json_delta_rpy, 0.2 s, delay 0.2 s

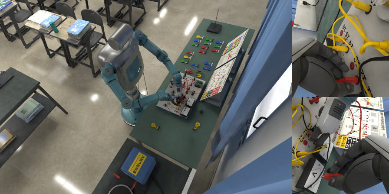R 613 -99 189, 44 -12 -89, 26 97 0, 5, tips 16 35 124, 24 54 125, 7 56 126. L 609 38 68, 45 10 -89, -26 97 -2, 20, tips 15 -30 124, 24 -65 126, 7 -65 125. Base. Camera 926 -857 1607, -35 41 -84, 86 49 -12

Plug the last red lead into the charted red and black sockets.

{"right": {"position": {"x": -4.4, "y": 6.6, "z": -0.9}, "rotation": {"roll": 0.0, "pitch": 0.0, "yaw": 2.0}, "grip": 0.00}, "left": {"position": {"x": -17.3, "y": -0.1, "z": 32.3}, "grip": 0.19}}
